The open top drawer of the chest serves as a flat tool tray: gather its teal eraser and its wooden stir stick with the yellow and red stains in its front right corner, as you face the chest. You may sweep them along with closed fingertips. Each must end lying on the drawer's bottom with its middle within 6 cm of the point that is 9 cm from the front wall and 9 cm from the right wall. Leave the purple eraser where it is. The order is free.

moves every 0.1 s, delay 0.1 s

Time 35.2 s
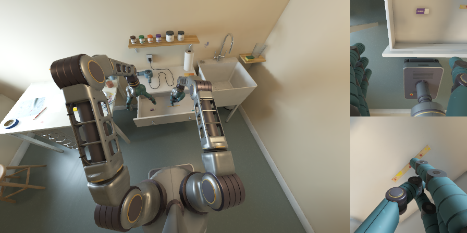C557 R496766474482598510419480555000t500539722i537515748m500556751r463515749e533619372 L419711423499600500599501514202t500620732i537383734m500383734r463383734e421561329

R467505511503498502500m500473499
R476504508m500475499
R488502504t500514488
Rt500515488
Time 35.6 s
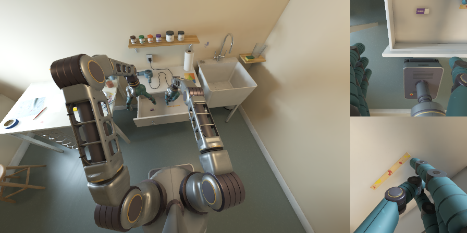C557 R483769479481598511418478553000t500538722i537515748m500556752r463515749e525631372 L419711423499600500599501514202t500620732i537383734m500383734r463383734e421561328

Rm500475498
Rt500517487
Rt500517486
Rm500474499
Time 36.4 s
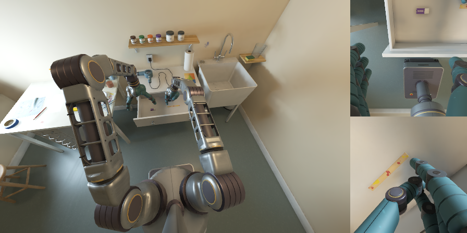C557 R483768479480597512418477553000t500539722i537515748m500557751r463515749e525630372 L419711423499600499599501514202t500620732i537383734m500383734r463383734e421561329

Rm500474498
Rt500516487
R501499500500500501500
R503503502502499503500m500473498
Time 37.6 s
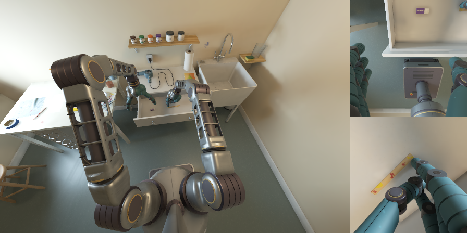C557 R486773473475596514415471544000t500539721i537518749m500557751r463516749e532625372 L419711423499600499599501514202t500620732i537383734m500383734r463383734e421561329

R525500457497487496500i500495499
R533500460497485496500
R538500464497485496500i500492498m500472498r500501500
R544501472497486497500
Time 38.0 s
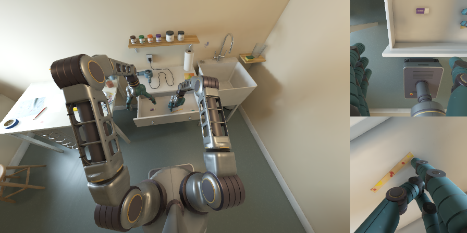C557 R497772457477597509407475528000t500539721i537518749m500556751r463514748e540611371 L419711423499600499599501514202t500620732i537383734m500383734r463383734e421561329

R547501478497486497500t500515486i500493498m500472499
R550501485498487496500i500493498
R551501490498487496500i500493498
R551501495498488496500t500516486i500493498m500474499
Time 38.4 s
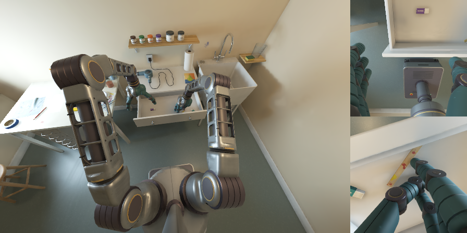C557 R515772450478598503403478511000t500539722i537516749m500557751r463515748e552607370 L419711423499600499599501514202t500620732i537383734m500383734r463383734e421561329

R552501500499489497500r500499500
R548501503500490497500
R544501505500492497500t500516487i500496500m500474498
R533501504499494497500r500496500
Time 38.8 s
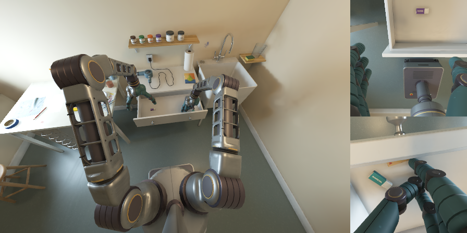C557 R534772450481598500402481495000t500538722i537512748m500557751r463516749e564609369 L419711423499600499599501514202t500620732i537383734m500383734r463383734e421561329

R524502503500496498500i500497500
R512502501500498498500t500516487i500500499m500474498r500495499
Ri500501500m500473498r500492498
Rt500516486i500501500m500473499
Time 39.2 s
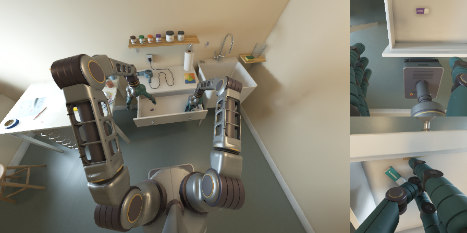C557 R542772452481598498402481490000t500539721i537511748m500556751r463517750e569612368 L419711423499600499599501514202t500620732i537383734m500383734r463383734e421561329

Ri500503501r500497499
R502501499r500496499
R501496499500498500500i500503500m500474499r500495498
R499491499499494502500i500503500r500493498
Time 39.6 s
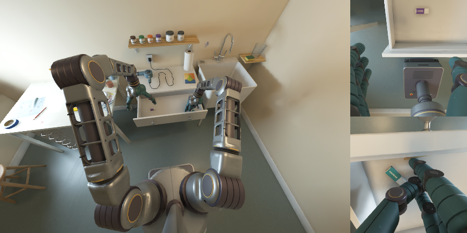C557 R542771452482598498402482490000t500539721i537513749m500557751r463517749e568612368 L419711423499600499599501514202t500620732i537383734m500383734r463383734e421561329

R492488496499490504500t500516487i500502500r500498499
R485490494499486505500i500501500m500474498r500502501
R481495491498485506500r500503501
R483499490498486505500t500516487
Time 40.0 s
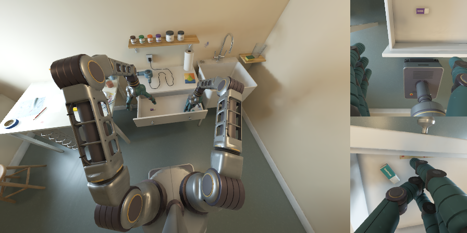C557 R538768450477597494406476474000t500539722i537515748m500557751r463514748e571613368 L419711423499600499599501514202t500620732i537383734m500383734r463383734e421561329

R487502492498490504500t500515487m500472498
R490503494499494503500
R496502497500497502500t500515486
R499499499m500472499
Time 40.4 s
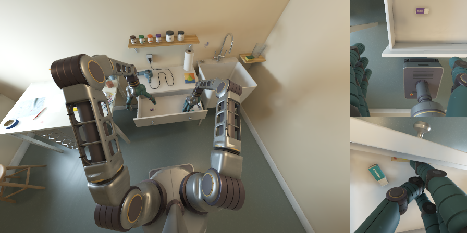C557 R533770447473596488412471463000t500540721i537515748m500557751r463514749e571618369 L419711423499600499599501514202t500620732i537383734m500383734r463383734e421561329

R500497499500500500500m500474500
Rt500515486m500472500
R499499499m500474499
R499502498
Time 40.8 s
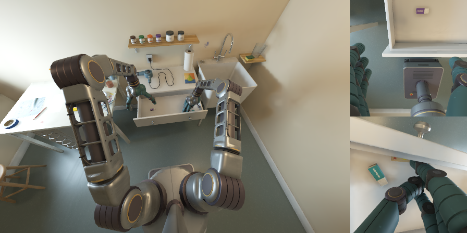C557 R533770447473596488412471462000t500538722i537515748m500558752r463514749e571618369 L419711423499600499599501514202t500620732i537383734m500383734r463383734e421561329

R500504498t500517486m500474498
R500504498m500474498
R501503499t500518485
R503501501t500517487m500475498
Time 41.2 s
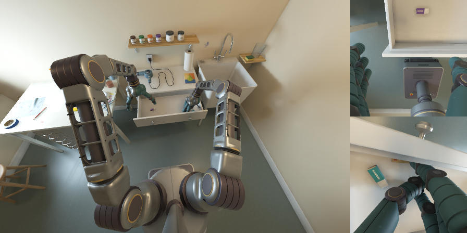C557 R533772447473596488412470462000t500539721i537515748m500556751r463514749e571619369 L419711423499600499599501514202t500620732i537383734m500383734r463383734e421561329

R507499503t500514489i500499500m500474497
R511498506501500499500t500516488m500473497
R516498510501500498500m500472497
R519498514501500498500t500515487m500473499
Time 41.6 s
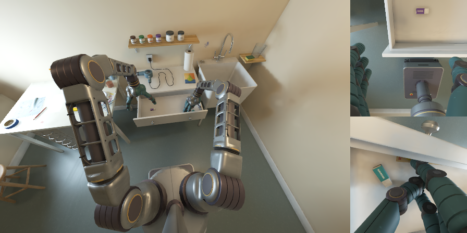C557 R537772449474596488412471462000t500540721i537516749m500556750r463514749e572621369 L419711423499600499599501514202t500620732i537383734m500383734r463383734e421561329

R519498517502500498500i500498500m500469498
R517498520502500498500t500514487i500499500m500472499
R514497521502500497500t500514486i500499500m500470499
R509498518m500473500
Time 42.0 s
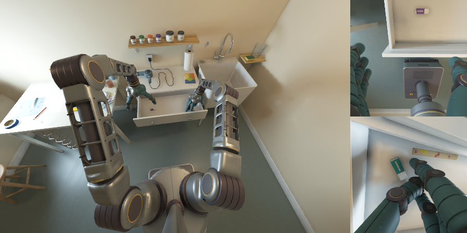C557 R545772457476596489412473462000t500540721i537514749m500557751r463514749e571627370 L419711423499600500599501514202t500620732i537383734m500383734r463383734e421561329

R504498513m500472499
R502498506t500516486m500474499
R500498502t500517486
R499498499501500499500t500515487m500474498
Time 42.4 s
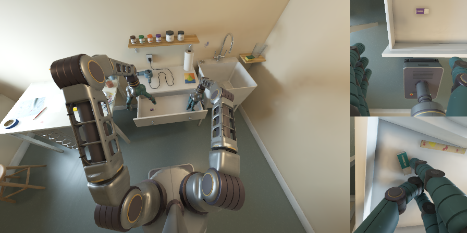C557 R547772462477597490411475462000t500538721i537515749m500557752r463514749e568635371 L419711423499600499599501514202t500620732i537383734m500383734r463383734e421561328

Rt500520483
R498497498t500517486
R495494494500500501500t500514490m500474497
R490490488499499503500t500516488m500473497
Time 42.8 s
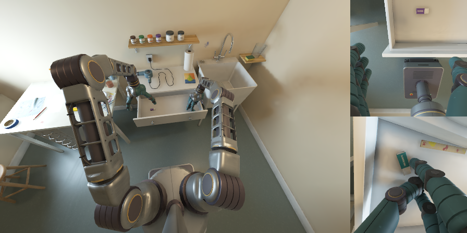C557 R547772462478597490411475462000t500539721i537515749m500556751r463514749e568634371 L419711423499600499599501514202t500620732i537383734m500383734r463383734e421561329

R483489480498497505500m500472497
R478492475498496507500m500473499
R477498474498496507500t500514487m500469498
R481502477497497507500m500472499e502505500
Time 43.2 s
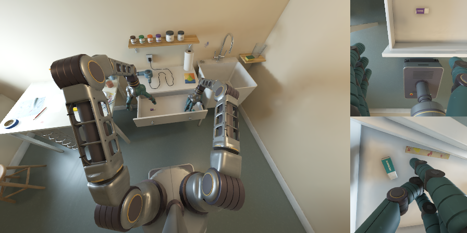C557 R539769454471595487415469458000t500541721i537515749m500558751r463514749e572627370 L419711423499600499599501514202t500620732i537383734m500383734r463383734e421561329

R485504484497498505500m500470499e498511501
R491503490498499503500t500514486m500473500
R496501495499499502500m500472499
Rt500515486m500474499
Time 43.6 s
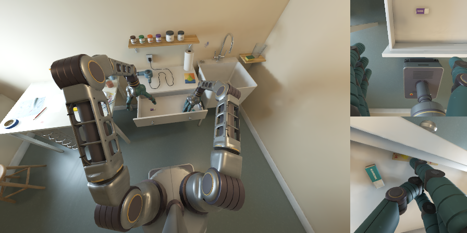C557 R534771448466593484418463457000t500539721i537515749m500558752r463514749e573626369 L419711423499600499599501514202t500620732i537383734m500383734r463383734e421561329

R500498499t500516487
Rm500474498
Rt500515488
Rt500520483
R498498498t500517487m500473497
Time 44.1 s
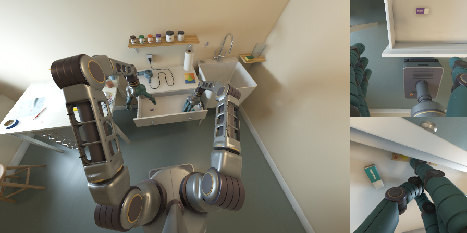C557 R533771448465592484418462457000t500539721i537515749m500556751r463514749e574627369 L419711423499600499599501514202t500620732i537383734m500383734r463383734e421561329

Rt500513490
R498498499m500472497
Rt500512490m500473499
Rt500512489m500470498
